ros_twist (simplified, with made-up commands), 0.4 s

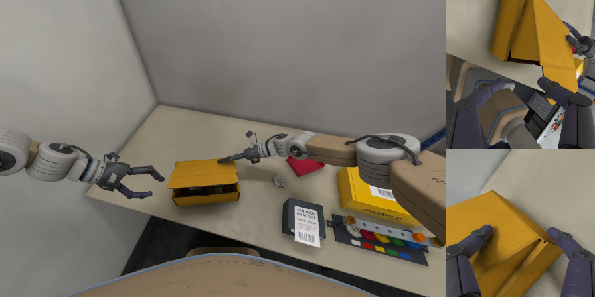R 480 -14 92, 9 85 -52, 59 -46 -66, 81, tips 0 -50 146, 0 48 147. L 317 217 184, 11 -64 -76, 43 -66 62, 49, tips 0 33 146, 0 -32 146. Base. Head 0 52. Camera 92 1 661, 62 0 -79, 0 -100 0

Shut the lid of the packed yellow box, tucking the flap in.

right_twist: {linear: {x: 0.000, y: 0.000, z: 0.000}, angular: {x: 0.00, y: 0.00, z: 0.00}}
right_gripper: {position: 0.066}
right_thumb: {thumb_x: 0.000, thumb_y: 0.002, thumb_z: -0.001}
right_index: {index_x: 0.000, index_y: 0.000, index_z: 0.000}
left_twist: {linear: {x: -0.128, y: -0.017, z: 0.043}, angular: {x: -0.09, y: 0.65, z: 0.09}}
left_gripper: {position: 0.049}
left_thumb: {thumb_x: 0.000, thumb_y: 0.000, thumb_z: 0.000}
left_index: {index_x: 0.000, index_y: 0.000, index_z: 0.000}
cmd_vel: {linear: {x: 0.000, y: 0.000}, angular: {z: 0.000}}
head: {pan: 0.00, tilt: 0.00}
